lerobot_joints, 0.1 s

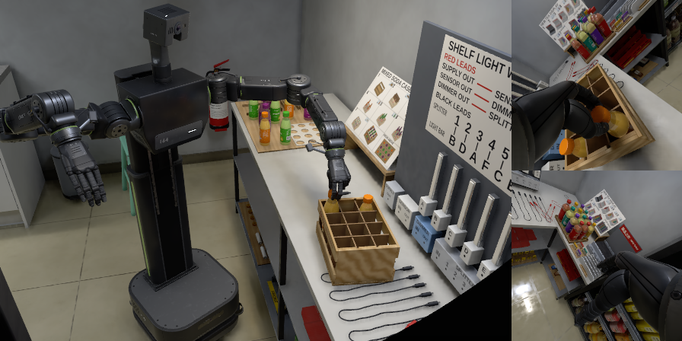R joints 154 72 -128 89 98 -78 14, 500 -442 1252, 0 0 -100, 100 -1 0, 81, tips 13 -10 103, 18 89 104, 3 90 105, -11 90 102, -24 88 86. L joints 92 50 -100 79 95 -47 -3, 634 258 994, -2 1 -100, -86 50 2, 24, tips 13 -21 104, 20 -57 106, 5 -57 105, -9 -36 47, -18 -35 43. Torso joints 746. Base. Camera 1374 -686 1806, -65 55 -52, 64 76 -1
{"right_j1.pos": 153.8, "right_j2.pos": 71.9, "right_j3.pos": -127.8, "right_j4.pos": 89.2, "right_j5.pos": 98.2, "right_j6.pos": -78.1, "right_j7.pos": 14.2, "right_grip.pos": 100, "right_thumb_x.pos": 12.6, "right_thumb_y.pos": -10.4, "right_thumb_z.pos": 103.3, "right_index_x.pos": 17.7, "right_index_y.pos": 89.0, "right_index_z.pos": 104.3, "right_middle_x.pos": 3.3, "right_middle_y.pos": 89.6, "right_middle_z.pos": 105.3, "right_ring_x.pos": -10.5, "right_ring_y.pos": 89.9, "right_ring_z.pos": 102.2, "right_little_x.pos": -23.6, "right_little_y.pos": 87.9, "right_little_z.pos": 85.8, "left_j1.pos": 92.4, "left_j2.pos": 50.2, "left_j3.pos": -99.8, "left_j4.pos": 78.9, "left_j5.pos": 94.6, "left_j6.pos": -46.6, "left_j7.pos": -2.5, "left_grip.pos": 29, "left_thumb_x.pos": 12.5, "left_thumb_y.pos": -20.7, "left_thumb_z.pos": 104.5, "left_index_x.pos": 19.6, "left_index_y.pos": -57.1, "left_index_z.pos": 105.9, "left_middle_x.pos": 4.8, "left_middle_y.pos": -56.5, "left_middle_z.pos": 105.3, "left_ring_x.pos": -8.9, "left_ring_y.pos": -35.8, "left_ring_z.pos": 46.8, "left_little_x.pos": -18.4, "left_little_y.pos": -35.0, "left_little_z.pos": 42.6, "t1.pos": 745.8, "forward.pos": 0.0, "left.pos": 0.0, "turn_left.pos": 0.0}

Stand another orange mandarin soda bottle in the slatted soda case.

{"right_j1.pos": 153.8, "right_j2.pos": 72.0, "right_j3.pos": -127.8, "right_j4.pos": 89.3, "right_j5.pos": 98.2, "right_j6.pos": -78.1, "right_j7.pos": 14.3, "right_grip.pos": 100, "right_thumb_x.pos": 12.5, "right_thumb_y.pos": -10.3, "right_thumb_z.pos": 103.3, "right_index_x.pos": 17.8, "right_index_y.pos": 89.0, "right_index_z.pos": 104.3, "right_middle_x.pos": 3.3, "right_middle_y.pos": 89.6, "right_middle_z.pos": 105.3, "right_ring_x.pos": -10.6, "right_ring_y.pos": 89.9, "right_ring_z.pos": 102.2, "right_little_x.pos": -23.7, "right_little_y.pos": 87.8, "right_little_z.pos": 85.8, "left_j1.pos": 89.0, "left_j2.pos": 49.9, "left_j3.pos": -100.1, "left_j4.pos": 78.4, "left_j5.pos": 93.1, "left_j6.pos": -43.2, "left_j7.pos": -2.5, "left_grip.pos": 11, "left_thumb_x.pos": 13.9, "left_thumb_y.pos": -34.3, "left_thumb_z.pos": 101.7, "left_index_x.pos": 18.5, "left_index_y.pos": -48.4, "left_index_z.pos": 103.4, "left_middle_x.pos": 5.5, "left_middle_y.pos": -51.4, "left_middle_z.pos": 103.2, "left_ring_x.pos": -9.0, "left_ring_y.pos": -36.0, "left_ring_z.pos": 46.5, "left_little_x.pos": -17.8, "left_little_y.pos": -34.2, "left_little_z.pos": 43.3, "t1.pos": 746.0, "forward.pos": 0.0, "left.pos": 0.0, "turn_left.pos": 0.0}
